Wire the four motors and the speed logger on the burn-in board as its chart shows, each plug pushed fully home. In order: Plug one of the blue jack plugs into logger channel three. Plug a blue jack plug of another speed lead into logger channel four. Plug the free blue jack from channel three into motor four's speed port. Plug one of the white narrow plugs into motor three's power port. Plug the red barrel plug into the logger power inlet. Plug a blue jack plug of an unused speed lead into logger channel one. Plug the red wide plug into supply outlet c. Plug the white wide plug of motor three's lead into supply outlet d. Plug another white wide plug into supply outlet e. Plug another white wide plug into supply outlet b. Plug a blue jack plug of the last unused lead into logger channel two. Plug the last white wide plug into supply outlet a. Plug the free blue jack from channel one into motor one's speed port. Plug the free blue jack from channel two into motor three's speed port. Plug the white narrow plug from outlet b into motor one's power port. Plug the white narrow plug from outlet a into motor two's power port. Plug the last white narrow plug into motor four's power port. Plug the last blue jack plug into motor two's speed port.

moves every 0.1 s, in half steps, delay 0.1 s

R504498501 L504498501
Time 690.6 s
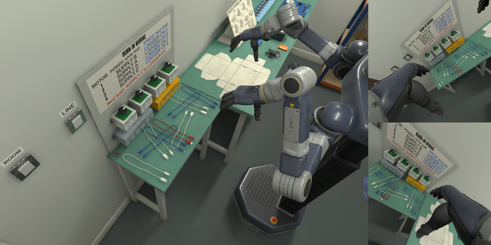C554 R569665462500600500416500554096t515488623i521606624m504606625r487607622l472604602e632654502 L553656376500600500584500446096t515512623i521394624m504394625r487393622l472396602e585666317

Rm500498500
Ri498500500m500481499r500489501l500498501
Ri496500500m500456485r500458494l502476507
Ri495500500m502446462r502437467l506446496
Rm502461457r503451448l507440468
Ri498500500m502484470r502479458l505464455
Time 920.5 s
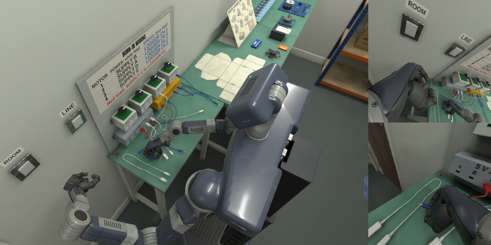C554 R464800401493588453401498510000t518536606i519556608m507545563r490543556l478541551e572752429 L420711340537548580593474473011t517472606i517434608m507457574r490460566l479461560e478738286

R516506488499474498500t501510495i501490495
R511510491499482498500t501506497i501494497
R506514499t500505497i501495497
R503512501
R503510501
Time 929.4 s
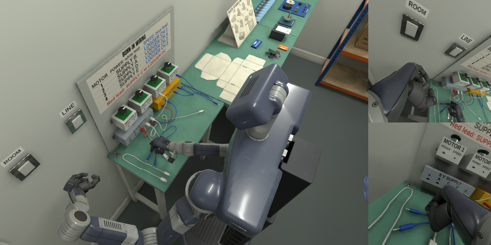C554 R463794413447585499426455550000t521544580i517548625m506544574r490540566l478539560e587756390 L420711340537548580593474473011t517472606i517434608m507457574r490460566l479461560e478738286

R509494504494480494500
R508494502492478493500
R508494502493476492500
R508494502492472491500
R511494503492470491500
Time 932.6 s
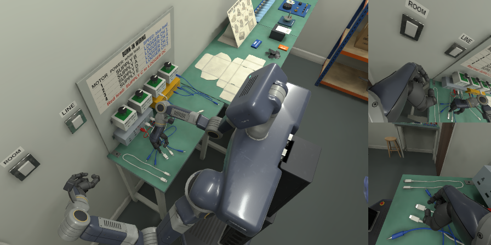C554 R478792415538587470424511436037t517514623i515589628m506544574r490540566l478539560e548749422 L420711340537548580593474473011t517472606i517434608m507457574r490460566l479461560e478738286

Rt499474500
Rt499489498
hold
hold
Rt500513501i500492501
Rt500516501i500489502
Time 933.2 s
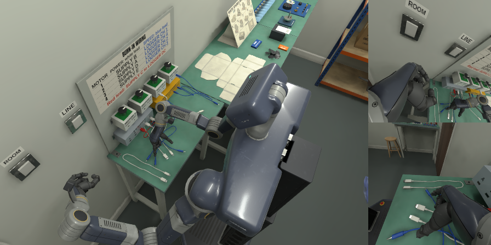C554 R478792415538587470424511436072t515488623i515606624m506544574r490540566l479539560e548749422 L420711340537548580593474473011t517472606i517434608m507457574r490460566l479461560e478738286

Rt500514498i500488501
Rt500510493i500495499
Rt501512484i500497497
Rt501510486i500493489
Rt501511490i501489482
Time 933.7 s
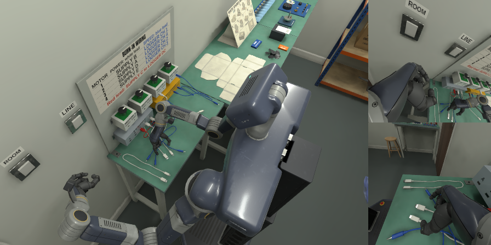C554 R478792415538587470424511436038t516513613i515589625m506544574r490540566l479539560e548749422 L420711340537548580593474473011t517472606i517434608m507457574r490460566l479461560e478738286

Rt501511496i501490485
Rt500507498i501491492
Rt500504499i501490498
Rt501504500
Rt501504500i501495500
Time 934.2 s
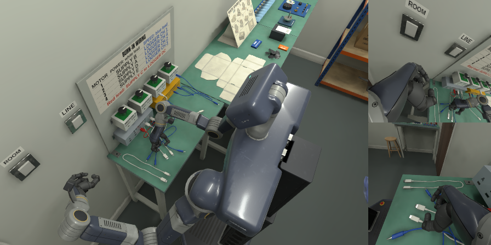C554 R478792415538587470424511436018t517524606i517572608m506544574r490540566l479539560e548749422 L420711340537548580593474473011t517472606i517434608m507457574r490460566l479461560e478738286

Rt500497500i500499500
Rt500500499i501494498m500500498r500500498l500501498
Rt500501500i500498500m500499500r500501500l500501500
Rt500503500
Rt500504499i500496499m499500500r499500500l501500500
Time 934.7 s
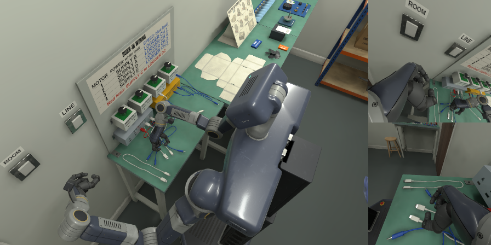C554 R478792415538587470424511436012t517527606i518565607m506543574r490540565l478539559e548749422 L420711340537548580593474473011t517472606i517434608m507457574r490460566l479461560e478738286

Rt500501500i500500501m500501500r500499500l501499500
Ri500501501
Rm500500501
hold
R503502498
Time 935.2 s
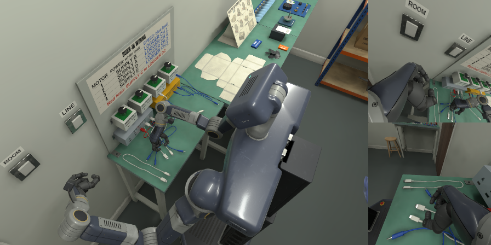C554 R478792415538587470424511436011t517528606i518565608m506543574r490540566l479539560e548749422 L420711340537548580593474473011t517472606i517434608m507457574r490460566l479461560e478738286

R503504498500498500500
R505506497
R508510493
R509516492
R511518491
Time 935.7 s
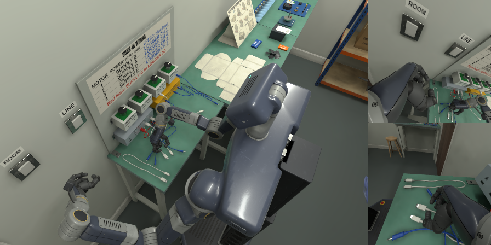C554 R479795414538587470425511435011t517528606i518565608m506543574r490540566l479539560e548749421 L420711340537548580593474473011t517472606i517434608m507457574r490460566l479461560e478738286

R510520490
R508518491
R509516492500498500500
R507510496
R503504498
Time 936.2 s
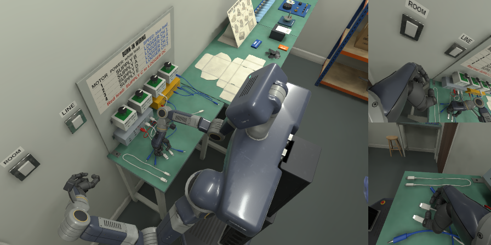C554 R481800412539587470425511434011t517528606i518565608m506543574r490540566l479539560e550751420 L420711340537548580593474473011t517472606i517434608m507457574r490460566l479461560e478738286

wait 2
R503498501
R502500499
R500504496499502503500
R498506492
R500506493
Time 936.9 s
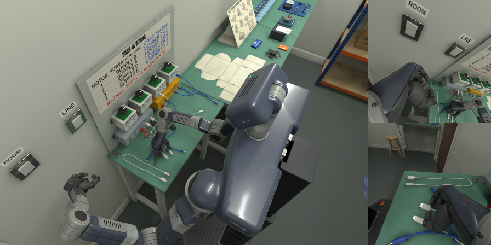C554 R480801410538588470425510435011t517528606i518565608m506543574r490540566l479539560e551751419 L420711340537548580593474473011t517472606i517434608m507457574r490460566l479461560e478738286

R501508497
R502514499
R502516499
R503514501
R501508502
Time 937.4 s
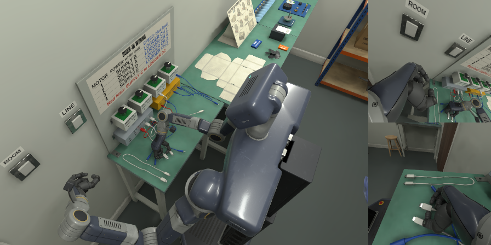C554 R480804410538588470425510435011t517528606i518565608m506543574r490540566l479539560e550751419 L420711340537548580593474473011t517472606i517434608m507457574r490460566l479461560e478738286

R503506501r500501500
Rr500501501
Ri499501500
hold
Rt500504501i500496501
